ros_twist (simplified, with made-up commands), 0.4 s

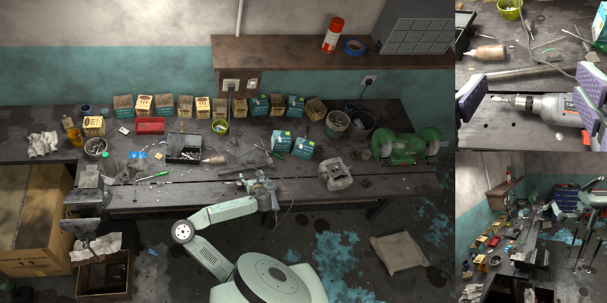R 738 -161 235, 83 -10 -55, -14 -99 -4, 85. Base. Camera -65 286 1757, 52 -20 -83, -26 -96 7

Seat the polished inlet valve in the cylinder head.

twist: {linear: {x: -0.027, y: 0.251, z: 0.000}, angular: {x: -0.02, y: -0.08, z: 0.36}}
gripper: {position: 0.085}
cmd_vel: {linear: {x: 0.000, y: 0.000}, angular: {z: 0.000}}
